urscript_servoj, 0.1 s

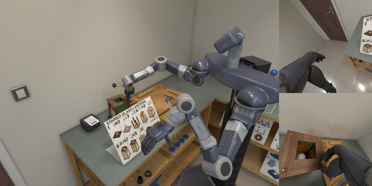R joints 50 95 -103 66 68 -99 118, 531 -468 211, 0 0 -100, -23 -97 0, 18, tips 16 30 124, 23 64 125, 6 64 125, -10 43 56, -22 42 51. L joints 28 69 -32 98 36 -115 25, 535 210 362, 0 0 -100, -100 0 0, 96, tips 15 12 123, 21 -106 124, 4 -106 125, -13 -107 122, -28 -104 102. Torso joints 578. Base. Camera 733 759 963, -20 -84 -49, -96 26 -4
servoj([0.8669, 1.6654, -1.7906, 1.1557, 1.1823, -1.7226, 2.0675]) # right
rq_move(206) # right
set_thumb([0.016, 0.030, 0.124]) # right
set_index([0.023, 0.064, 0.125]) # right
set_middle([0.006, 0.064, 0.125]) # right
set_ring([-0.010, 0.043, 0.056]) # right
set_little([-0.022, 0.042, 0.051]) # right
servoj([0.4885, 1.2043, -0.5573, 1.7124, 0.6311, -2.0133, 0.4375]) # left
rq_move(0) # left
set_thumb([0.015, 0.012, 0.123]) # left
set_index([0.021, -0.106, 0.124]) # left
set_middle([0.004, -0.106, 0.125]) # left
set_ring([-0.013, -0.107, 0.122]) # left
set_little([-0.028, -0.104, 0.102]) # left
set_torso([0.578])
set_base([0.000, 0.000, 0.0000])

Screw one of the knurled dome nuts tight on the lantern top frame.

servoj([0.8899, 1.6694, -1.7894, 1.1927, 1.1672, -1.6947, 2.0291]) # right
rq_move(244) # right
set_thumb([0.016, 0.032, 0.124]) # right
set_index([0.023, 0.063, 0.125]) # right
set_middle([0.006, 0.063, 0.125]) # right
set_ring([-0.010, 0.044, 0.055]) # right
set_base([0.000, 0.000, -0.0006])
